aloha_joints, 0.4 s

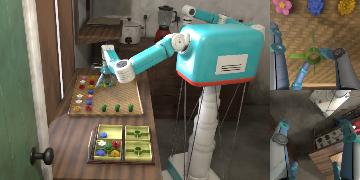R joints 91 19 -58 98 93 -105 7, 354 21 280, 0 0 -100, 0 100 0, 126, tips 0 -73 123, 72 0 123, 0 72 123, -72 0 123. L joints -20 65 20 109 -112 95 33, 265 581 76, 2 0 -100, 86 50 1, 31, tips 0 21 124, 91 0 113, 0 -23 124, -91 0 113. Torso joints 472. Base. Camera -1272 979 792, 84 -32 -43, -33 -94 5
[-0.346, 1.131, 0.356, 1.894, -1.952, 1.658, 0.579, 0.25, 0.000, 0.021, 0.124, 0.091, 0.000, 0.113, 0.000, -0.023, 0.124, -0.091, 0.000, 0.113, 1.581, 0.337, -1.004, 1.713, 1.615, -1.834, 0.117, 1.00, 0.000, -0.073, 0.123, 0.072, 0.000, 0.123, 0.000, 0.072, 0.123, -0.072, 0.000, 0.123, 0.472, 0.000, 0.000, 0.000]

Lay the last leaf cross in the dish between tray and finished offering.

[-0.716, 1.004, 0.643, 2.018, -1.936, 1.614, 0.400, 0.13, 0.000, 0.017, 0.122, 0.094, 0.000, 0.111, 0.000, -0.018, 0.122, -0.090, 0.000, 0.113, 1.581, 0.337, -1.005, 1.714, 1.615, -1.834, 0.117, 1.00, 0.000, -0.073, 0.123, 0.072, 0.000, 0.123, 0.000, 0.072, 0.123, -0.072, 0.000, 0.123, 0.472, 0.000, 0.000, 0.000]
